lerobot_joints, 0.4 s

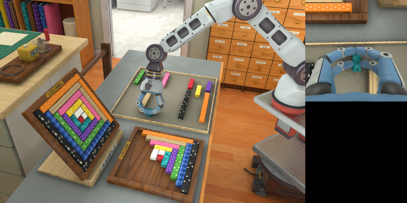R joints 25 44 85 33 48 -3, 971 -199 23, 31 30 -90, 71 -71 0, 0, tips 18 -8 131, 18 4 131, -18 17 131, -18 -15 131. Torso joints 290. Base. Camera 1444 629 758, -42 -70 -58, -87 50 2
{"j1.pos": 25.5, "j2.pos": 43.5, "j3.pos": 84.7, "j4.pos": 33.4, "j5.pos": 47.6, "j6.pos": -2.5, "grip.pos": 0, "thumb_x.pos": 18.4, "thumb_y.pos": -8.3, "thumb_z.pos": 130.6, "index_x.pos": 18.4, "index_y.pos": 4.1, "index_z.pos": 130.7, "middle_x.pos": -18.4, "middle_y.pos": 16.6, "middle_z.pos": 130.6, "ring_x.pos": -18.4, "ring_y.pos": -15.2, "ring_z.pos": 130.8, "t1.pos": 289.9, "forward.pos": 0.0, "left.pos": 0.0, "turn_left.pos": 0.0}

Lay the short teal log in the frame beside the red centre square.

{"j1.pos": 24.0, "j2.pos": 40.8, "j3.pos": 84.8, "j4.pos": 32.1, "j5.pos": 47.5, "j6.pos": 4.3, "grip.pos": 0, "thumb_x.pos": 18.4, "thumb_y.pos": -7.2, "thumb_z.pos": 129.9, "index_x.pos": 18.4, "index_y.pos": 0.3, "index_z.pos": 128.8, "middle_x.pos": -18.4, "middle_y.pos": 12.5, "middle_z.pos": 128.5, "ring_x.pos": -18.4, "ring_y.pos": -11.3, "ring_z.pos": 128.9, "t1.pos": 289.9, "forward.pos": 0.0, "left.pos": 0.0, "turn_left.pos": 0.0}
